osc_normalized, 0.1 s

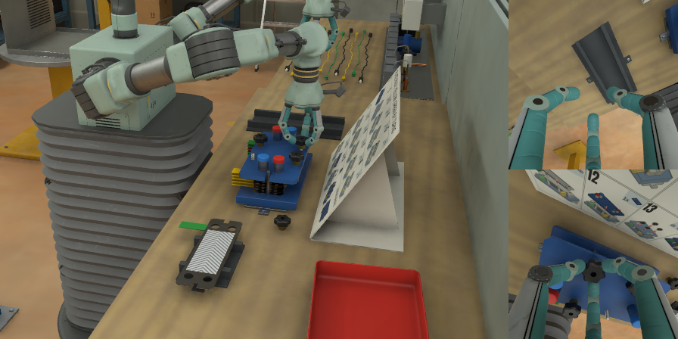R 512 -95 109, 0 0 -100, -11 -99 0, 27, tips 0 -21 145, 19 11 145, -19 11 146. L 492 266 237, 0 0 -100, 0 -100 0, 44, tips 0 30 147, 26 -15 146, -26 -15 146. Base. Camera 684 -1395 692, -19 87 -46, 97 22 1

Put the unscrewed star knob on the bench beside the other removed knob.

[0.000, 0.000, 0.000, -0.001, 0.000, 0.337, 0.82, 0.000, 0.000, 0.000, 0.000, 0.000, 0.000, 0.000, 0.000, 0.000, 0.000, 0.000, 0.000, 0.000, 0.000, 0.000, 0.38, 0.000, 0.000, 0.000, 0.000, 0.000, 0.000, 0.000, 0.000, 0.000, 0.000, 0.000, 0.000]
